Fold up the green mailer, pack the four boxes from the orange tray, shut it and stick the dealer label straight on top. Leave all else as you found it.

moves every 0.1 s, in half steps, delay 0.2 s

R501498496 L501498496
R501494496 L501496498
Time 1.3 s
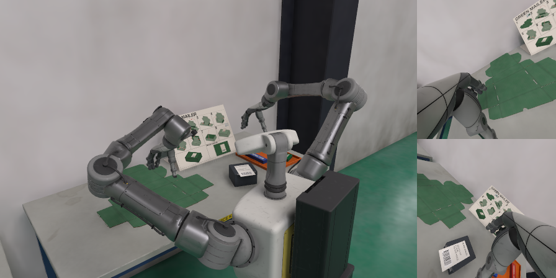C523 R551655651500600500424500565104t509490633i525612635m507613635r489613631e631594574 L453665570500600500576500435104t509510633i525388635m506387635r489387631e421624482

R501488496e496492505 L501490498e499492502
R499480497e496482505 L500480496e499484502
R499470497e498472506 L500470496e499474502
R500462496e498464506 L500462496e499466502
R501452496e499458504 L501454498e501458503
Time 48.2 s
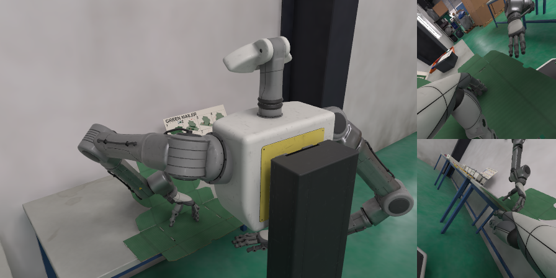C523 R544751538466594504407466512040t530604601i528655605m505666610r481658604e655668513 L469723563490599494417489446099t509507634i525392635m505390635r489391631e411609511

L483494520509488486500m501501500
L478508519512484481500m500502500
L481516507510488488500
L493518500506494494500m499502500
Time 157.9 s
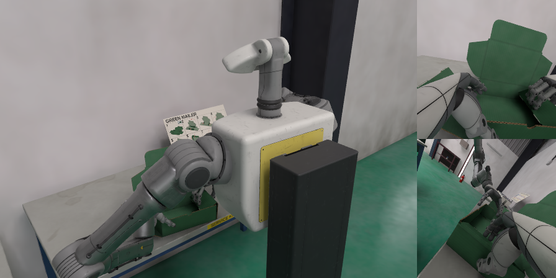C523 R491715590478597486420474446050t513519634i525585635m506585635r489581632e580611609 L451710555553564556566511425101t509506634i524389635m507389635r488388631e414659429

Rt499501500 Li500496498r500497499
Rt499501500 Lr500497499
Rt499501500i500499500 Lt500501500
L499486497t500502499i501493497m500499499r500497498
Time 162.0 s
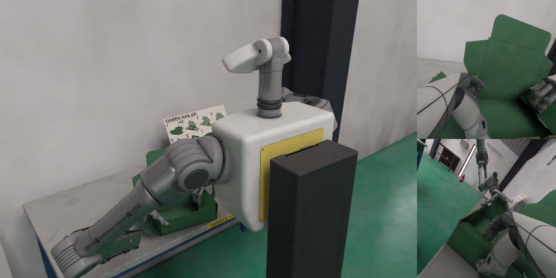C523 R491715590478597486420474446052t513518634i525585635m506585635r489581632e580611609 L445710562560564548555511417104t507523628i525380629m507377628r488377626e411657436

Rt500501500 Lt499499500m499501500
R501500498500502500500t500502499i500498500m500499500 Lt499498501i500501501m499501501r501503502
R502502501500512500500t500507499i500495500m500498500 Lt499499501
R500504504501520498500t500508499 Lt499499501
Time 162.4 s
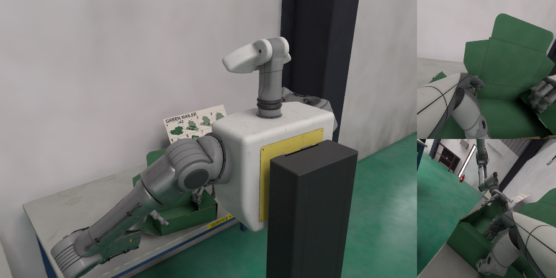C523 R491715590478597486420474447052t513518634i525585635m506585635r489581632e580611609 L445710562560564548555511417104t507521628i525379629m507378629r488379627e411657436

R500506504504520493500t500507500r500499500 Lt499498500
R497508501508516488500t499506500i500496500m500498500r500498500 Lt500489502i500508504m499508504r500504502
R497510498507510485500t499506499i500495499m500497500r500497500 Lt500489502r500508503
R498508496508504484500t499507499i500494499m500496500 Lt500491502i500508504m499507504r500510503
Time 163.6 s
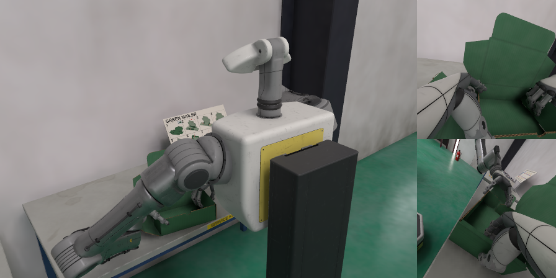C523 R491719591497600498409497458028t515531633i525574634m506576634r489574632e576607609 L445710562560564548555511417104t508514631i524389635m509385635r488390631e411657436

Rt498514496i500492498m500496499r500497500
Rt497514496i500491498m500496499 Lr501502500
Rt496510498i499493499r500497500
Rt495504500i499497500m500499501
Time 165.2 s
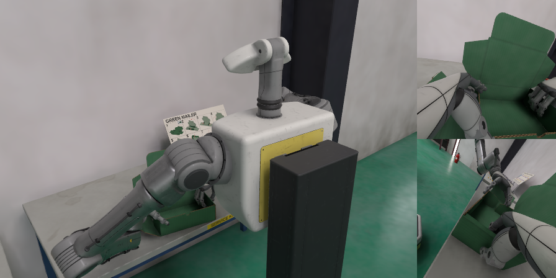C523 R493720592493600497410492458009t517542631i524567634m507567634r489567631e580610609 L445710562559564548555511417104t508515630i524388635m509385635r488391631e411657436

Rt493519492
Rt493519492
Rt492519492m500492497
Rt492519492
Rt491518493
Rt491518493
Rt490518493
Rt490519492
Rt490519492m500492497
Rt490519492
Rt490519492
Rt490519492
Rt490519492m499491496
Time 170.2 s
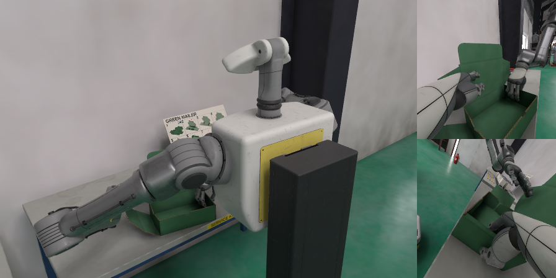C523 R493720592492600497410491458008t517542631i525565635m506565634r489565631e581611609 L446695559555579527501531405038t529400606i526351611m505341616r481347609e400642441

Rt490520492 Lt495542484i499560503m503567446r507583451
Rt490520492 Lt497524487i501534496m502522459r504535449
Rt490521492 Lt499508493i501513497
Rt490521492 Lt500502497i500506498m500501496r500500492
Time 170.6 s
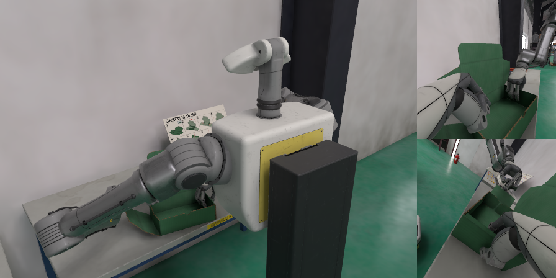C523 R493720592492600497410491458007t517542631i525565635m506565633r489565631e581611609 L446695559555579527501531405000t523446592i518439637m506452588r489455587e400642441

Rt490521491 L507498500501504503500t500502499i500503499r500500497
Rt490521491 L527496503504518512500t500502499
Rt490521491 L549494505509534523500t500501499e498498541
Rt490521491 L563492509511544528500e496496554
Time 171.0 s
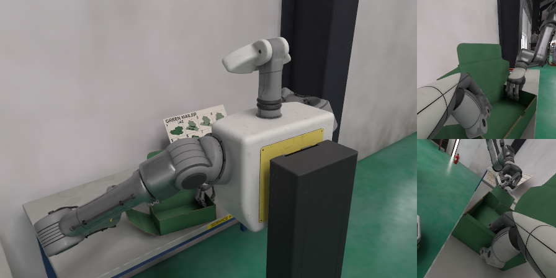C523 R493720592492600497410492458007t517542632i525565635m506565633r489565631e581611609 L447695559555580526499532405000t523451588i518448635m506453580r489457572e400641441

Rt490521491 L567494510511546528500e494490565
Rt490521491 L568494512511546528500t500500499e493484574
Rt490520491m500491496 L569494515511546528500
Rt490520491 L569494518511546528500
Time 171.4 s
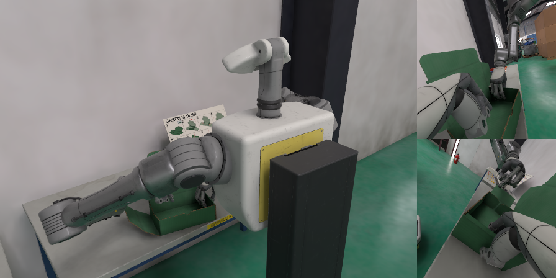C523 R493720592492600497410491458007t517542632i525565635m506565633r489565631e581611609 L459694560545587518465536413000t523452587i519448635m506453580r489457572e399640451

Rt490520491 L571494519511546528500
Rt490520492 L570494521511546528500
Rt490520492 L572494522511544528500
Rt490520492 L573496523511544528500
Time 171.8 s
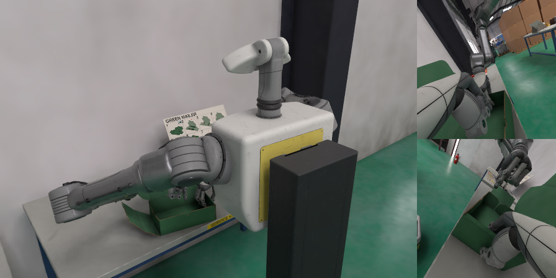C523 R493720592492600497410491458007t517542631i525565635m507565634r489565631e581611609 L472694564532594512433531433000t523452587i519448635m506453580r489457572e399636467

Rt490520492 L574498526511542528500
Rt490521491m500492496 L575508531507528519500
Rt490521491 L577518535502514508500
Rt490520491 L568532531
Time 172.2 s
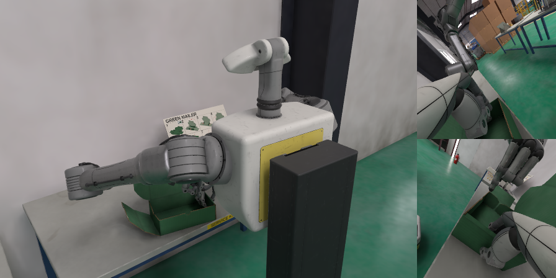C523 R493720592492600497410491458007t517542632i525565635m507565634r489565631e581611609 L486694569517598513411520459000t523452587i519448635m506453580r489457572e403631487

Rt490520492 L553538524
Rt490520492 L533540511
Rt490520492 L517534504
Rt490520492r501496499 L506524499
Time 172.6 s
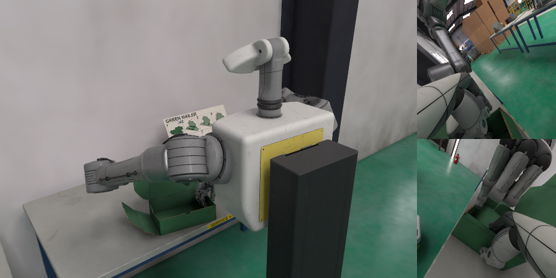C523 R494720592492600497410491458007t517542631i525565635m507565634r489565631e581611609 L499701576515598512410519462000t523452587i519448635m506453580r489457572e412634501

Rt490520492 L501516498
Rt490520491 L499508497
Rt490520491 Li500501500
Rt490520492
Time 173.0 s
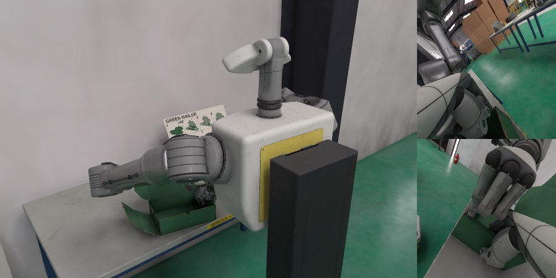C523 R494720592492600497410491458007t517542632i525565635m507565634r490565631e581611609 L500706576516598512410519462000t523452587i519448635m506453580r489457572e415638501

Rt490520492
Rt490517493i498489496m499493497
R499502497t491513495i498492497m499495497r499497499 L499504497
R500502496501500498500t492510497i499493498m499496498 L499508497i500499500
R500504496501502498500t493508498m500497499r499498499 L498510496
R500504496501502498500t493506498i499494498 L498512496
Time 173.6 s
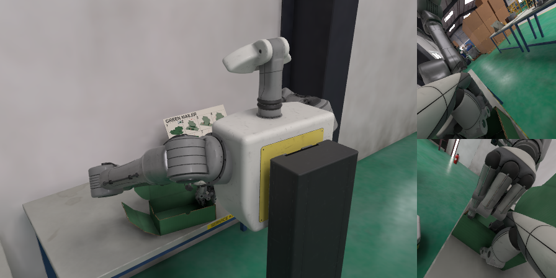C523 R494720592492600497410491458007t517542631i525565635m507565634r490565631e581611609 L500706576516598512410519462000t523452587i519449634m506453580r489457572e415638501

R500504496499502497500t494506498i499495498m500498499 L496514495i500498501
R500504496t494505499r500499500 L496516495
R499504494501502498500t494505499m500499500 L496518495i499497501
R499504494502502497500t494505499 L496520495
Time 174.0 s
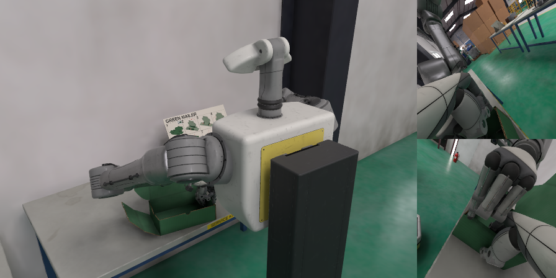C523 R494721592493600497409493459006t517542632i525564634m507564633r489564630e581611609 L500707576516598512410519461000t523452587i519450634m506453580r489457572e415639501

Rt495505498i500498500
Rt495505498m500499500
Rt495505498
Rt495505498
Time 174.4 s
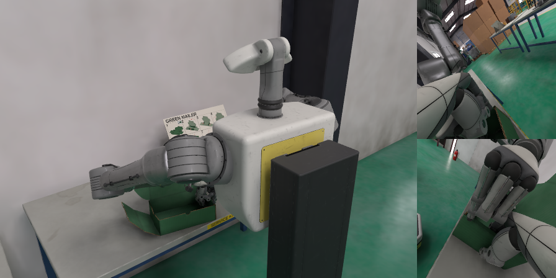C523 R494721592495600498409495460006t517541633i525563634m507564633r489564631e580611609 L500707576516598513410520461000t523452587i518448635m506453580r489457572e415639501

Rt495505498
Rt495505498
Rt495504499 L496520495i500501500
Rt496503500i500499500m500500501
Rt496502500m500501501r500501500 L495522497
Rt496502499 L493524496
Rt497502499m500499500 L493526496i500502499
Rt499501500i500499500m500499500r500499500
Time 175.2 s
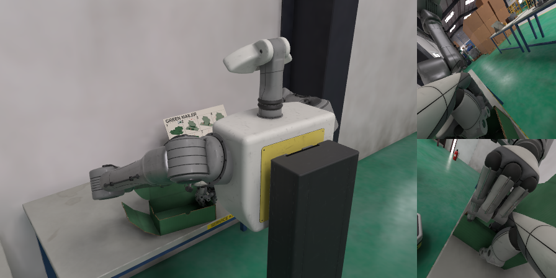C523 R494721592495600498409495460007t517540633i525563634m507564634r489564631e580611609 L500707576516598513410520462000t523452587i518447635m506453580r489457572e416640501

Rt500500501i500500499m500500499r500499500 Li500501500
Rt500499500i500501500m500501500r500501500 Li500499501
R500500500m500502500
Rt500499499i500501500r500502500 Li501505499
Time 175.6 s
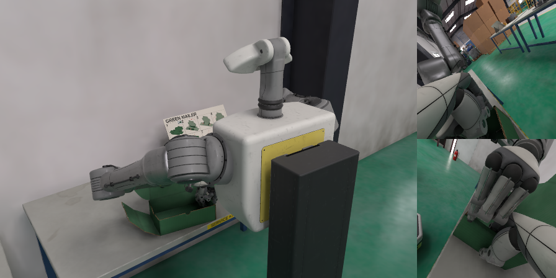C523 R494722592495600498409495460008t517540634i525564634m507564634r489564631e580611609 L500707576516598513410520461000t523452587i518447635m506453580r489457572e416640501

Rt500499500 Li501507498
L502496494i500503499
Li500503499
hold
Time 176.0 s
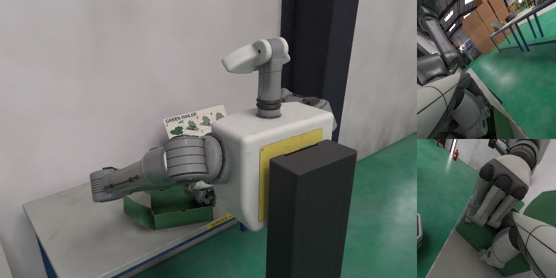C523 R493722592495600498409495460012t517538633i525567635m507566634r489566631e580611609 L499711576516598512410519461000t523452587i519447635m506453580r489457572e416641500

hold
Ri499497499 L501486498i500503499
L504474498
L503462495
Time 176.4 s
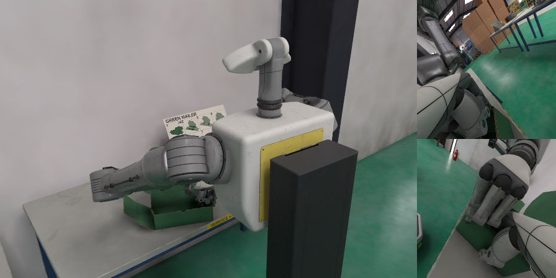C523 R494722592495600498409495460013t517538633i525567635m507566634r489566631e580611609 L499711576516598512410519461000t523452587i518448635m506453580r489457572e416641500

Rt499497501i500502501m500500501r500500501 L504458490
Rr500497501 L502454485i500499500
Rt501509497i499497499m499499499 L500456481
Rt502520493i499489497m499495498 L501470484i500498501
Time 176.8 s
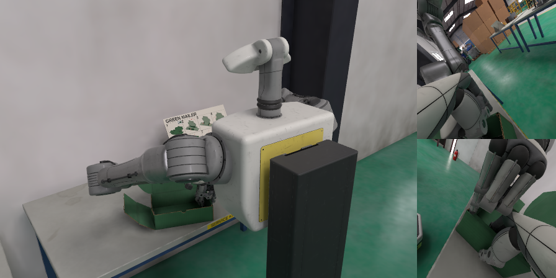C523 R494722592495600498409495460015t516536634i525568635m507566635r489567631e580611609 L500703575515598512410519461000t523452587i519450634m506453580r489457572e414636501

Rt503528489i498485495m499493497 Li500498501
Rt502522491i498486495
Rt501519492i498485495m500494498r500499500
Rt500518493r500498500
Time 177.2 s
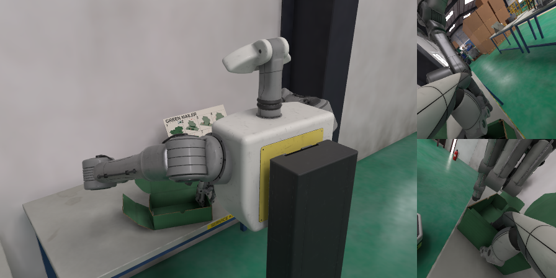C523 R494722592495600498409495460004t518544632i525566635m506563634r489564632e580611609 L500698573515598512410519461000t523452587i519449634m506453580r489457572e411631501

Rt500518492 L501498498
R501498503500496500500t500520491i498485494m500493497r500498500 L501498506500496500500
R499498509501490498500t500520491i498484494 L502498511502494501500
R498496515502488497500t500520491 L502500515502492501500e509506508
R498496515503488495500t500520491 L502498515500490500500
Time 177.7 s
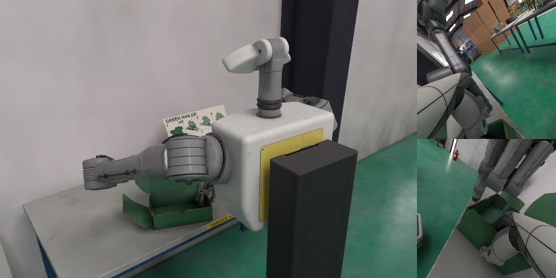C523 R494722592495600498409495459004t518544632i525565635m506563634r489562632e580611609 L500698573515598512410519461000t523452587i519449634m506453580r489457572e411631501

R499498513502490497500t500520491 L502498515500490500500
R499498513502490497500t500520491i498485494 L502498515500490500500
R499496513502488497500t500520491 L504500517500492500500
R499496513502488497500t500520491 L505498515500492500500
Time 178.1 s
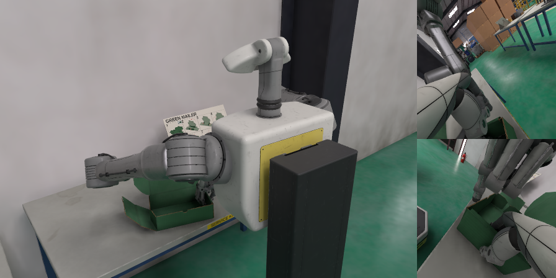C523 R493722595498600499412497452004t518544632i525565635m507562634r489561632e572605609 L500698577514598513413519455000t523452587i519449634m506453580r489457572e412630503

Rt499520491 L505498515502492501500
R502498501501498498500t499520491 L503498514502490501500
Rt499520491 L502498508
R501498498t499520492 L502498501
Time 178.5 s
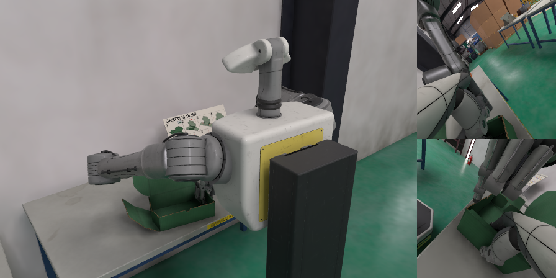C523 R493721598499600500416499446004t518544632i525565635m507562634r489561632e566602608 L501698581514598514415519450000t523452587i519449634m506453580r489457572e414629506

Rt499520492
Rt499520492
Rt499521491m499493497r500499500
Rt499521491
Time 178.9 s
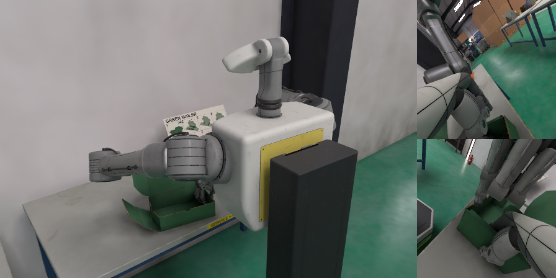C523 R493721599500600500416500446004t517543633i525565635m507562634r489561632e565601608 L501698582513598515417519448000t523452587i519449634m506453580r489457572e414628507

R502496497t499521491m500492497
Rt499521491r500499499
R500496496t498521491
Rt498521491
Rt498521491r500496498
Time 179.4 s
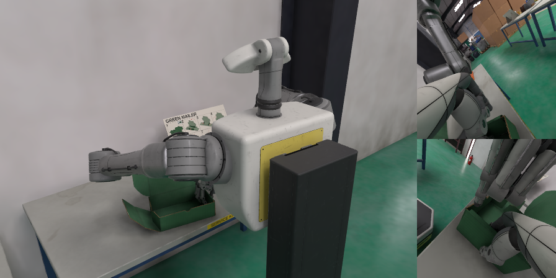C523 R493721598500600500416500446004t517543633i525565635m507562634r489561632e565601608 L501698582513598515417519448000t523452587i519449634m506453580r489457572e414628507

R501498498t498521491
Rt497518493i498487496m499493497r500497499 L495504497500506500500
R501502498t497515494i498488496m499494497r500498499 L489516495500516500500
R501504498t497514494i498489496 L485524493500522500500
R499504497t496513495i498490496 L490524494500520500500
